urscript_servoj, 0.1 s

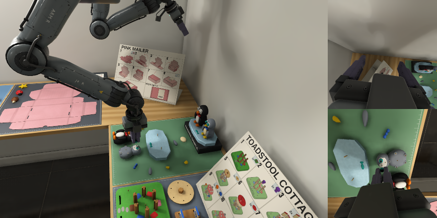R joints -45 8 -8 105 0 -59 88, 116 -231 845, 0 0 -100, -97 -23 0, 11. L joints -17 0 0 139 4 -87 -4, 410 252 1180, 56 0 -83, 0 -100 0, 94. Torso joints 682. Base. Camera 107 -920 1514, 15 79 -59, 99 -15 5
servoj([-0.7810, 0.1414, -0.1424, 1.8310, 0.0036, -1.0363, 1.5332]) # right
rq_move(226) # right
servoj([-0.3044, -0.0050, 0.0015, 2.4218, 0.0678, -1.5213, -0.0714]) # left
rq_move(0) # left
set_torso([0.682])
set_base([0.000, 0.000, 0.0000])

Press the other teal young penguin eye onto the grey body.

servoj([-0.7808, 0.1414, -0.1428, 1.8298, 0.0040, -1.0358, 1.5331]) # right
rq_move(255) # right
servoj([-0.3047, -0.0060, 0.0020, 2.4217, 0.0681, -1.5210, -0.0724]) # left
